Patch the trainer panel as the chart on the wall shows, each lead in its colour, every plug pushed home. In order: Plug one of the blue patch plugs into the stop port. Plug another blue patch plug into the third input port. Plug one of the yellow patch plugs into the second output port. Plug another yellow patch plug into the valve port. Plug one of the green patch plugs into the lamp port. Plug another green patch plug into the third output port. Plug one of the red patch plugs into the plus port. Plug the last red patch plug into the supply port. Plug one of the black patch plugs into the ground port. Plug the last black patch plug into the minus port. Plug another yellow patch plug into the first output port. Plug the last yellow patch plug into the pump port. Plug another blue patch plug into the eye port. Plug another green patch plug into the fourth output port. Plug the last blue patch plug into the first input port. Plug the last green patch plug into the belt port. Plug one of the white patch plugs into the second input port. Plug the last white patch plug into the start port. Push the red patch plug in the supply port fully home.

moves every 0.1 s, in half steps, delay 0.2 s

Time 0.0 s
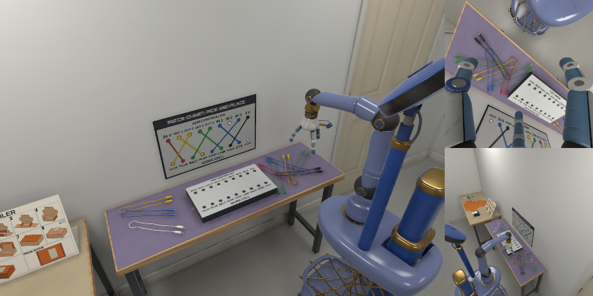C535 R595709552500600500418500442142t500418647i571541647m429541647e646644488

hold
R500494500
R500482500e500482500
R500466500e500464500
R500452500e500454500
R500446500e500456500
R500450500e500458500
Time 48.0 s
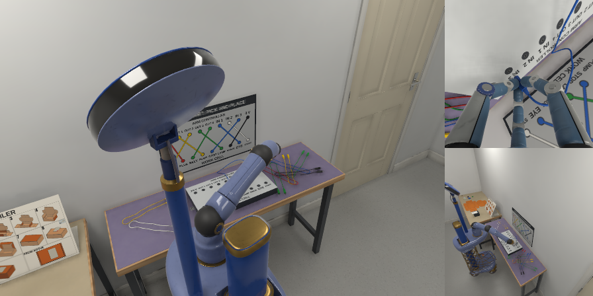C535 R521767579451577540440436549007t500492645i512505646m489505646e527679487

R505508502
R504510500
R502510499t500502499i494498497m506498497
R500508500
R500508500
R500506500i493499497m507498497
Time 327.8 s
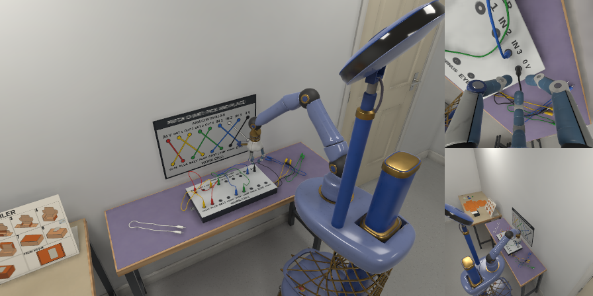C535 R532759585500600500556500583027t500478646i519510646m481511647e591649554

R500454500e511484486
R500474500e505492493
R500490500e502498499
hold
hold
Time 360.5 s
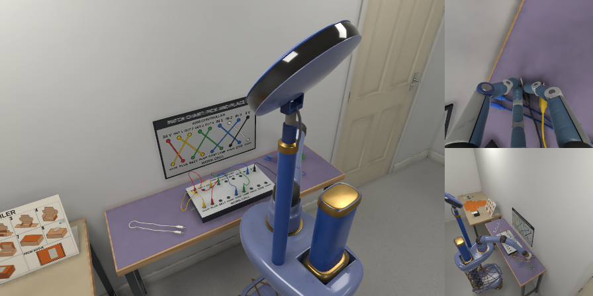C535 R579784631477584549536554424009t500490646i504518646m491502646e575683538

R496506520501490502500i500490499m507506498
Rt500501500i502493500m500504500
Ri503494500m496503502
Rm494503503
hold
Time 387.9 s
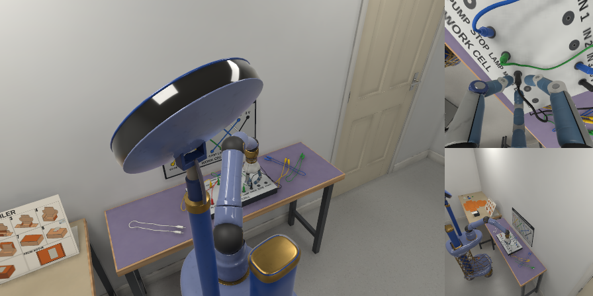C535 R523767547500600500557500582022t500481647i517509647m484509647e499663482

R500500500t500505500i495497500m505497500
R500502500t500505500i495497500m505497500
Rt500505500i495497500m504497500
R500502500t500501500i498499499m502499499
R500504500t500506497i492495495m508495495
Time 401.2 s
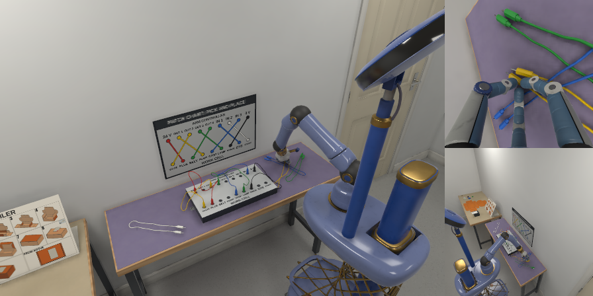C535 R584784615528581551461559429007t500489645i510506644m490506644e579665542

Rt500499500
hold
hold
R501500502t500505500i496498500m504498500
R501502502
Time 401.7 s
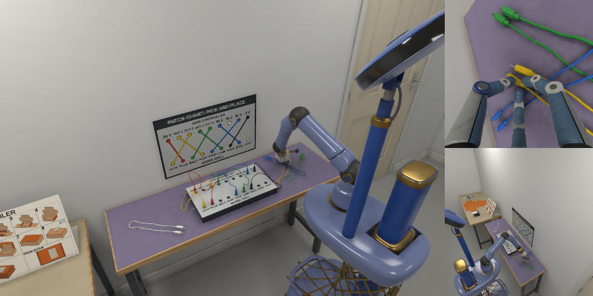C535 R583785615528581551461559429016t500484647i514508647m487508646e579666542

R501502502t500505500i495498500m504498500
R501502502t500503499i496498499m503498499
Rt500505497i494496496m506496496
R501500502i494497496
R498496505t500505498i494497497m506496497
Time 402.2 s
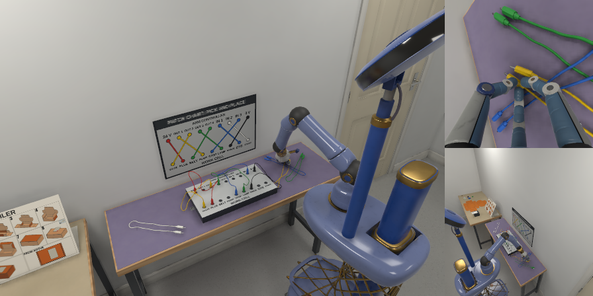C535 R584786615528581551461559429007t500489647i510506647m490506647e579666542

R498492510500498500500
R498488519500494500500t500501500i497500499m502499499
R500486527500488500500m502499499
R503490532500484500500
R505496536500482500500i498499499
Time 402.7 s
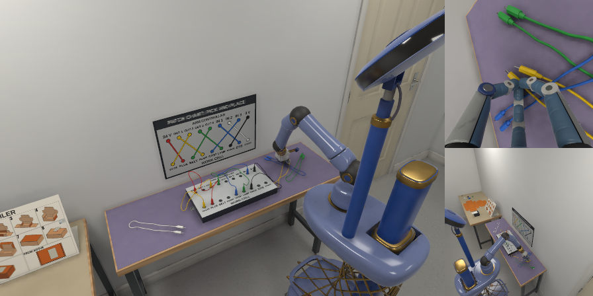C535 R583784618527581552462559428001t500492645i508504645m492504645e580665543

R510502538500482500500
R513506534500484500500
R513510530501488502500e509512513
R511510521501490502500
R506508513
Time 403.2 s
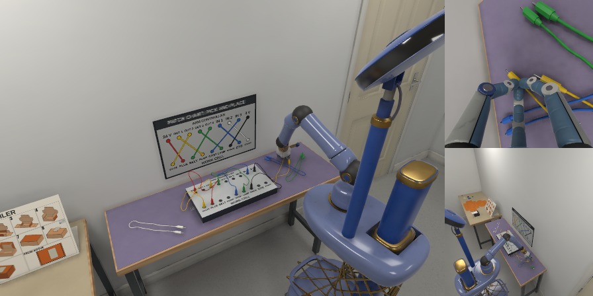C535 R585784627520581555474559423001t500492645i508504645m492504645e583667546

Ri497499499m503499499
Ri498499499m502499499
Ri497499499m503499499
hold
Rt500499500i499500499m501500499
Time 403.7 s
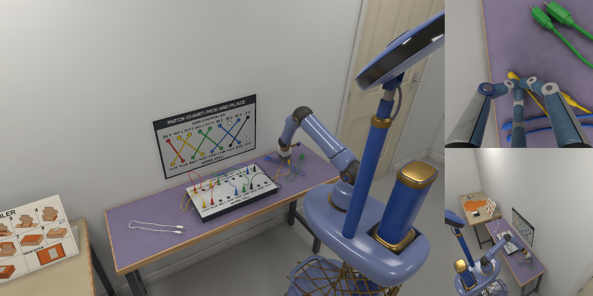C535 R586785630517581556477559422001t500492645i508504645m492504645e584668548

R501502502t500493501i505504501m495503501
Rt500488501i510506501m490506501
Rt500489501i511507502m489507502
hold
hold
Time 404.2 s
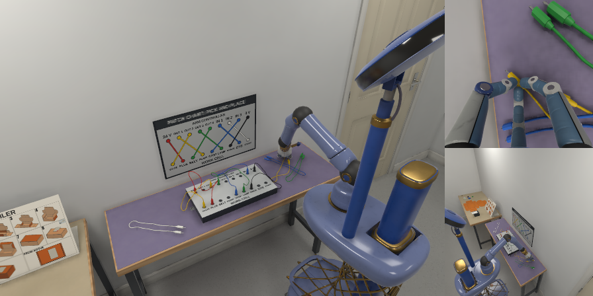C535 R586786630517581556477559422011t500486646i511506646m489506645e584669548

Rt500499500m497503501
Ri503503501m497503501
hold
R500500500i503503501m497503501
R500492500i503503501
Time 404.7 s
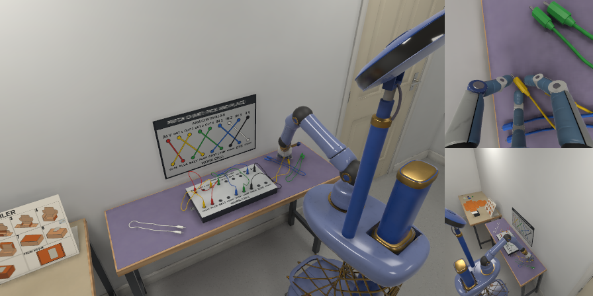C535 R586786630517581556477559423024t500479647i517509646m483509646e584669548

R499484498m497503501
R496482493509504496500i501501501m499501501
R493486486519508493500i499499500m501499500
R487488482526510489500
R487488482527512491500
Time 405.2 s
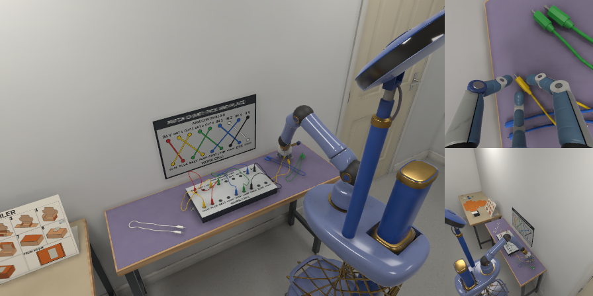C535 R586783629518580558476561424029t500479647i520512647m480512647e583667546

R490490489520508495500
R497496495509504496500
hold
hold
hold
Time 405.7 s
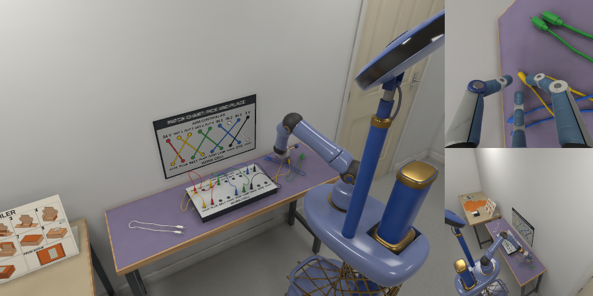C535 R584780626527567569475574437027t500479647i519511647m481511647e570671538

R504504507496490502500
R509508513493480504500
R512512514490476503500
R510514511492478502500
R506518508495486503500
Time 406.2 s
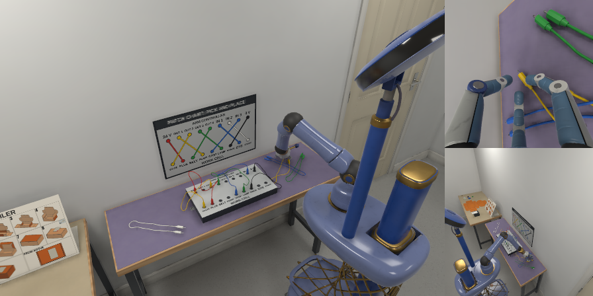C535 R584781628522569569479573434027t500479647i519511647m481511647e572670539

R503522505
R500516500
R500506500
hold
hold
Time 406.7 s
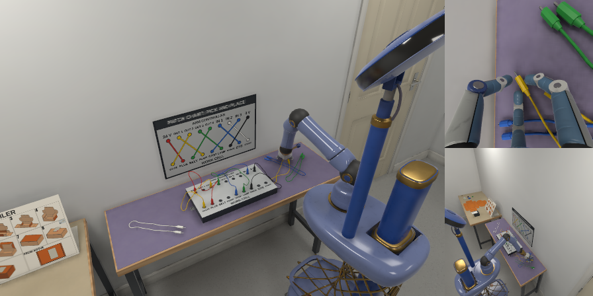C535 R585785629514572568486570430026t500479647i519509646m481509646e580670546

Ri500503501
Rm500503501
hold
Ri500504501
R500504500t500503500i497501501m502501501
Rt500505500i495499500m504499500
R500506500
R500506500t500505500i494499500m505499500
R502506499t500505500i495499500m505499500
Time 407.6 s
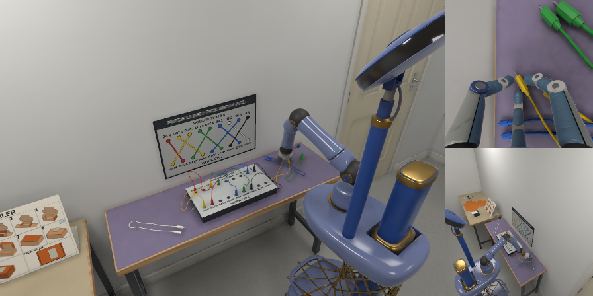C535 R585785629514572568485570430022t500481647i517508647m482509647e580670546

hold
Rt500501499i498501499m502501499
Rt500502498i494499497m506499497
R500502500t500504497i492498496m507498496
R500494500t500504498m508498497
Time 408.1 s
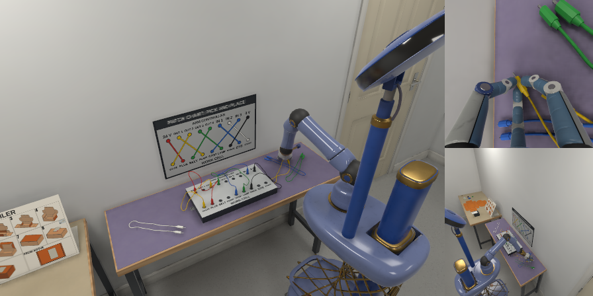C535 R585786629514572568485570430011t500488646i513505646m486505646e580670546

R500482500
R500470500t500501500
R500460500
R500444500e488466468
R500436500
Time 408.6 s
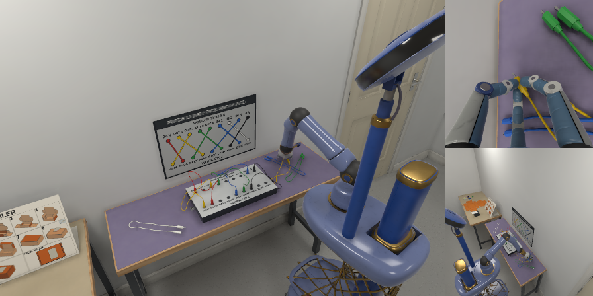C535 R585782629514572568485570430008t500491644i512505646m487505645e580668545

R500456500i492498497
R500484500
hold
hold
R505466497491510518500
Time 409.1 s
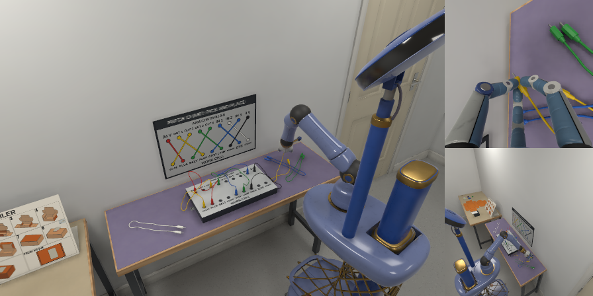C535 R585772629514572568485569429008t500491644i512504646m487505646e578661539

R507436496479522538500m508499497
R508424494470530547500e476478452
R500428496465534547500
R503434496461540542500i492499496
R504436496461542538500e508500512
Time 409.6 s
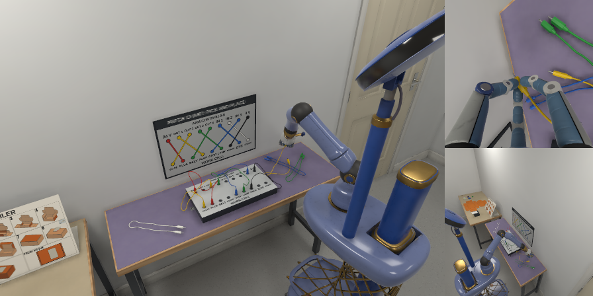C535 R586761628503584554458551425008t500491644i512504646m488505646e578656533

R505440493462546532500e518498518
R504442491465552529500
R502446490471556526500
R503444487478558527500
R501444484487560531500i491500496
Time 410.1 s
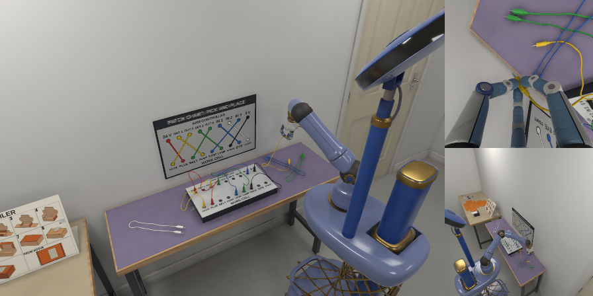C535 R586745625492596527419509441008t500491644i512504646m488505646e578656533

R501446479491560536500
R500450478495556543500
R500454478496552549500
R499458476495546552500
R498460474492540555500
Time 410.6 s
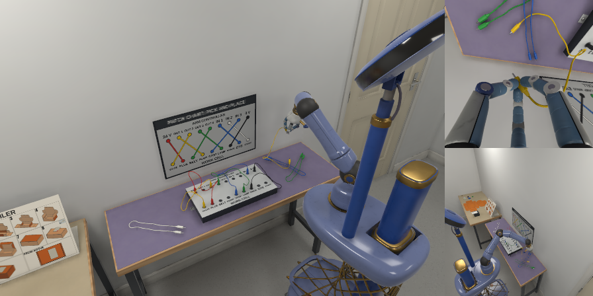C535 R585732621477594525403480485008t500491644i512505646m488505646e583649530

R497460472488536557500m508498496
R496458466483530555500
R491450455484522544500t500499500
R486440445488512529500
R483434435494506514500
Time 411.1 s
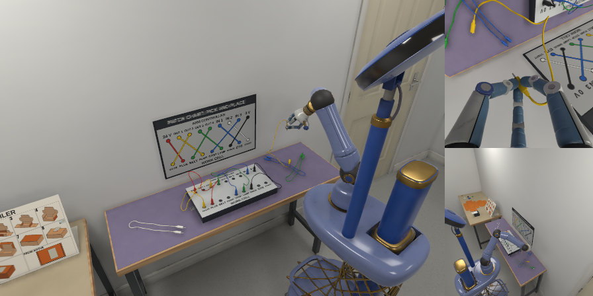C535 R584720613442575531429434525007t500491644i512505646m488505645e596638524

R481432431m507498497
R478430437498498501500t500502499i493498497m506499497
R478428451
R478426482
R478426509t500501500
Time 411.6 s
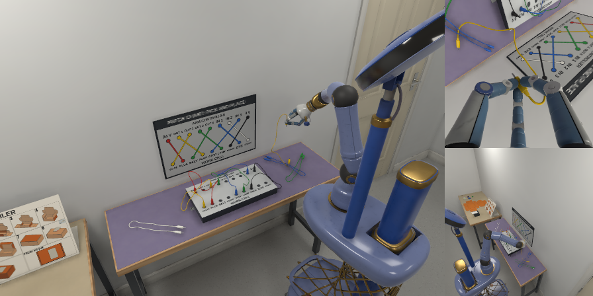C535 R579702597436570531437429531008t500490644i512504646m488505645e610626505

R480438519m506498497
R485450514
R492460506i492499497
R494466505
R494470505
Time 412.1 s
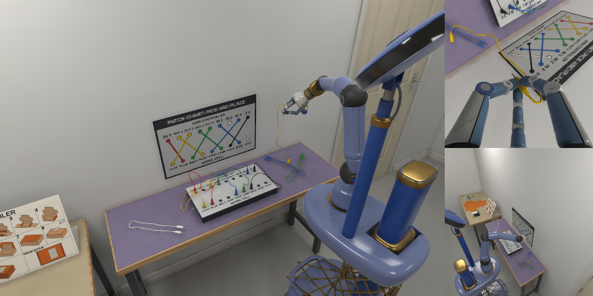C535 R574686598437571531436430531007t500491644i512504646m488505645e616624499

R496470504
R497472504
R497472504m507499498
R497474504i492500497
R496472502
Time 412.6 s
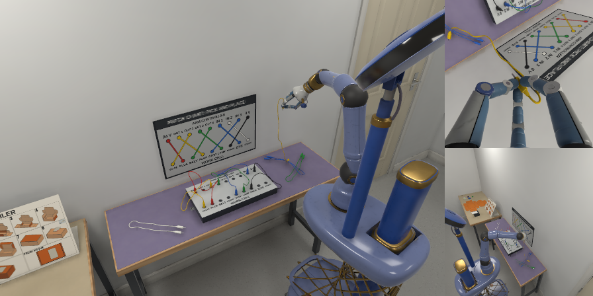C535 R573678599436571530436429531007t500491644i512504646m488505645e616624499

R497468499
R499462494i492499496
R501452484
R503438474
R504420471m507498497
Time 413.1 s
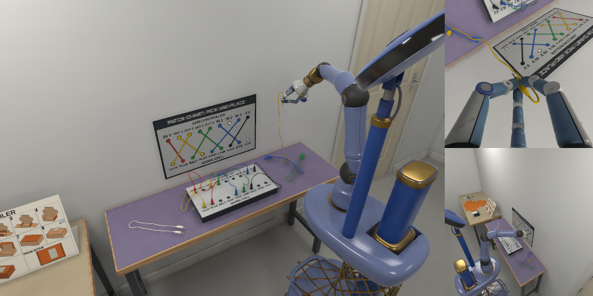C535 R572669599436571531436429531007t500491644i512505646m487505646e617624499

R504406473i492500497
R504398473
R506396472m508499496
R505396470
R506400472
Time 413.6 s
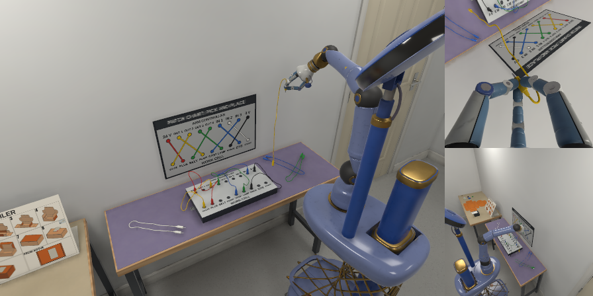C535 R573646591436571531436429531007t500491644i511505646m487505646e627622495

R504418473
R503444474
R501472484
R501490493
Ri491500496
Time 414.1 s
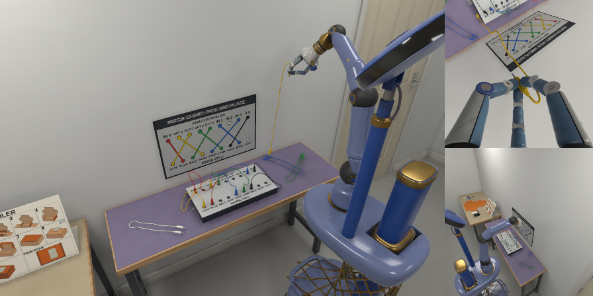C535 R575625584437571531436429531007t500491644i512505646m488505645e624623496

hold
hold
hold
hold
hold
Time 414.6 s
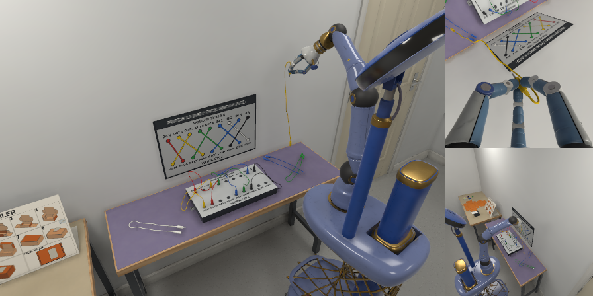C535 R575625584436571530436429531007t500491644i511505646m487505645e624623496

hold
Rt500499500
hold
hold
Rt500501500i494498497m507498497
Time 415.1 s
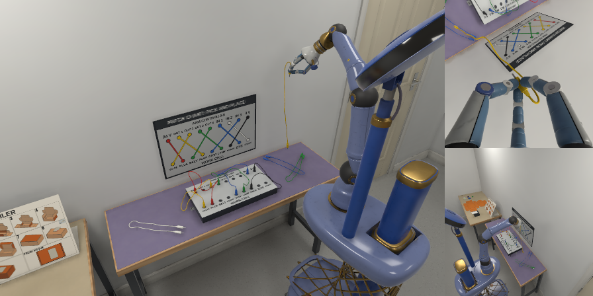C535 R575625584436571530436429530008t500491644i511505646m487505645e624623496

hold
hold
Ri493499497
hold
hold
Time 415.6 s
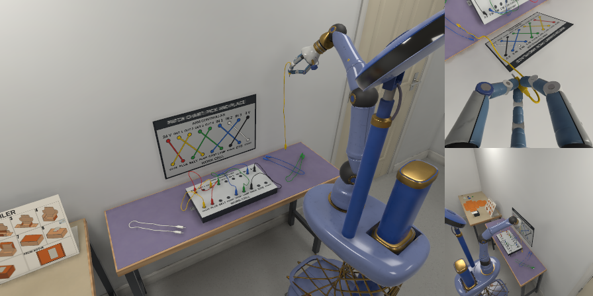C535 R575625584436571530436429530007t500491644i512504646m488505645e624623496

hold
hold
hold
hold
hold
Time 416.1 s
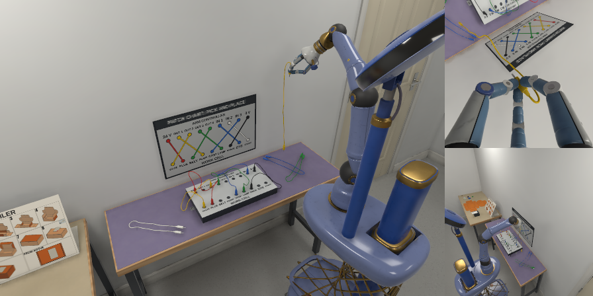C535 R575625584436571530436429530007t500491644i512504646m488505645e624623496

hold
hold
hold
hold
hold
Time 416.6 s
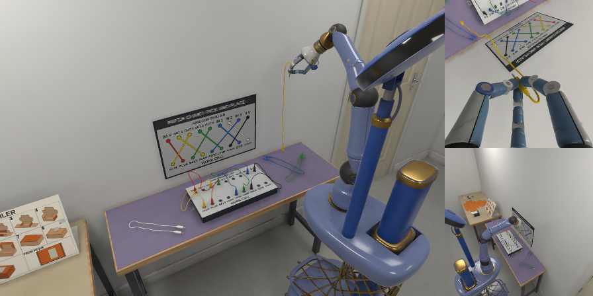C535 R575625584436571530436429530007t500491644i512504646m488505645e624623496

hold
Ri493500497
hold
hold
hold
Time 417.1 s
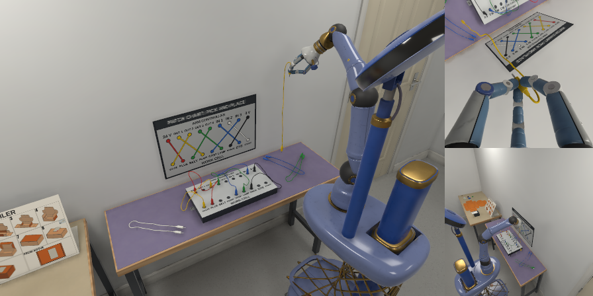C535 R575625584436571530436429530007t500491644i512504646m487505645e624623496

hold
hold
Ri492500497
hold
hold
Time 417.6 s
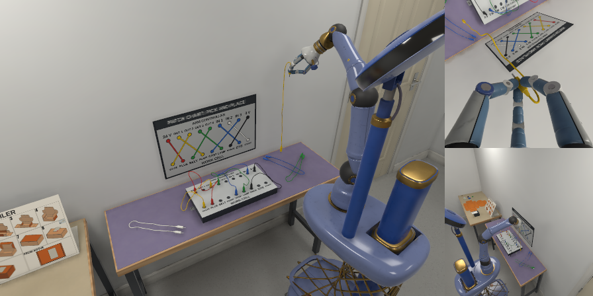C535 R575625584436571530436429530007t500491644i512505646m487505645e624623496

B500503500
B501509500
B503515500
B504521500
B504528500
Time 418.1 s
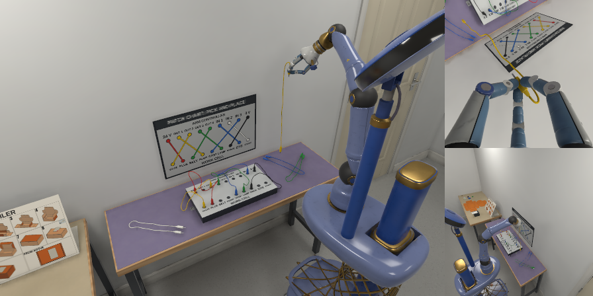C535 R573625583436571530436429530007t500491644i512505646m487505645e623623495

B505534500
B506539500
B507544500
B507549500
Rm507499498 B508552501
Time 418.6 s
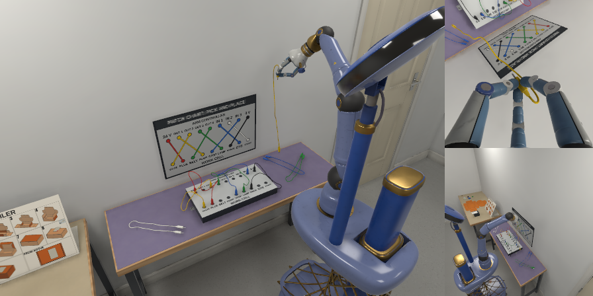C535 R558625576436571530436429531007t500491644i512505646m487505645e609623489

B508555501
Ri493499497m507499497 B509558500
Ri493498497m507498497 B509560500
B510561500
B510562500
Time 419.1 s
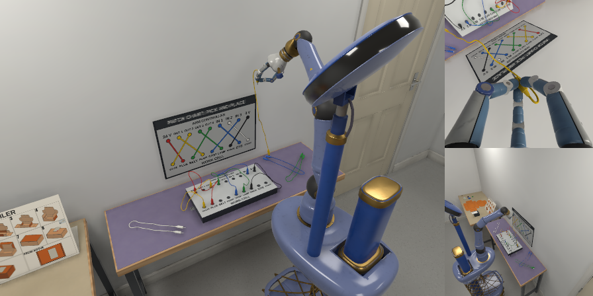C535 R531625563436571530436429530007t500491644i512505646m487505646e583623477

B509561500
B509560501
R502498499 B509558501
B509555500
B508552500
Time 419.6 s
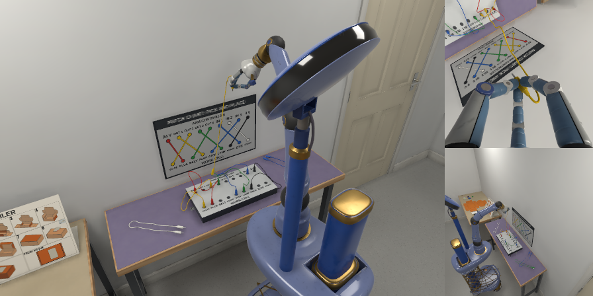C535 R502625549436571530436429530007t500491644i512504646m487505646e554623463

Ri493499497 B507549500
B506544500
B506539500
B505534500
Rm506498497 B504529500
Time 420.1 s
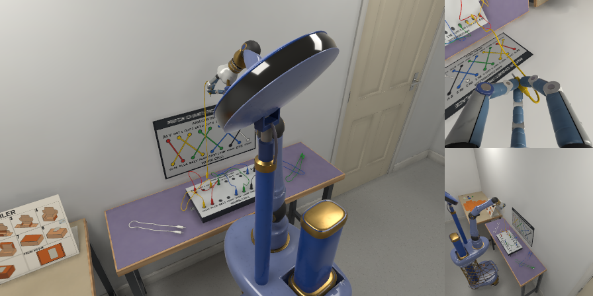C535 R478625538436571530436429530007t500491644i512504646m487505646e529623451

B504523501
B503516501
B501509500
hold
hold
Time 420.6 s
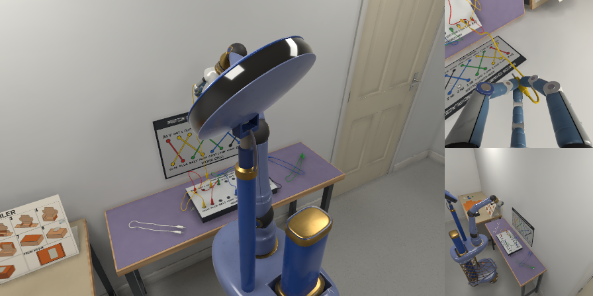C535 R466625533436571530436429530007t500491644i512504646m487505646e516623445

hold
hold
hold
hold
Ri492500497
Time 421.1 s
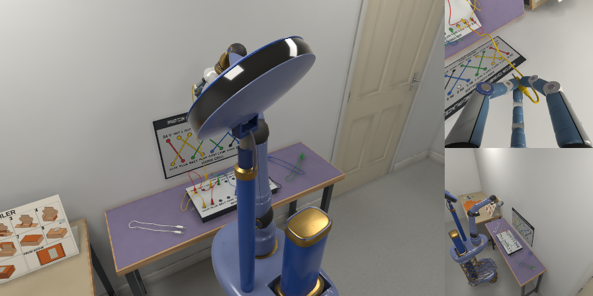C535 R466625533436571530436429530007t500491644i512504646m487505646e516623445

hold
Rm506499498
hold
hold
Ri493499497m507499497
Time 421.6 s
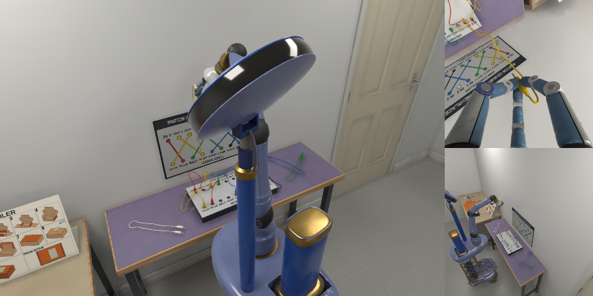C535 R467625533436571530436429530007t500491644i511505646m487505646e516623445

R495500498
R453500492
R405498480
R376500475
R372500472
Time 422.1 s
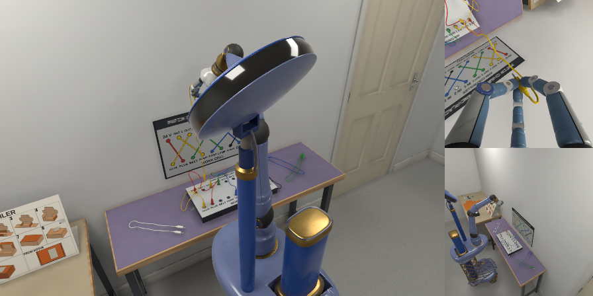C535 R463625532436571530436429530007t500491644i511505646m487505646e515623445

R375500473
R373500474
R373514474
R374534476
R376560475
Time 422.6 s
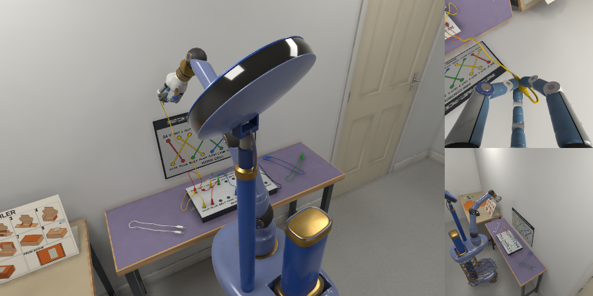C535 R427625524437571530436430531007t500491644i511505646m487505646e502624446

R376584475e440518474
R375602473
R373612474
R376612475
R384606478
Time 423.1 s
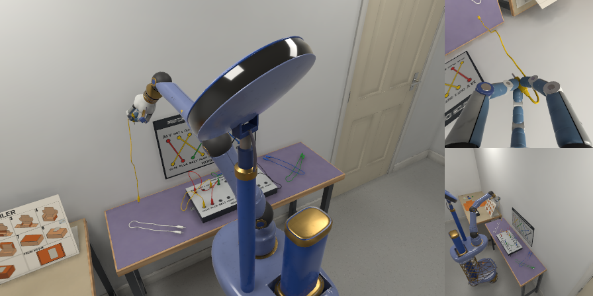C535 R397642518437571530436430531007t500491644i511505646m487505646e486629442

R430600486
R487594502502500504500
R544582516503500505500
R574572528
R589560536501500502500i494498497m507498497
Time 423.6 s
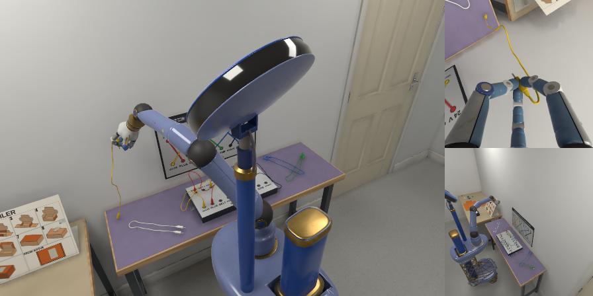C535 R376672514436570530437429530007t500491644i511505646m487505646e473636439

R594550540501500502500
R596544539501502502500
R596542539i493499497
R597540541500500500500
R598540543500500500500e548488525
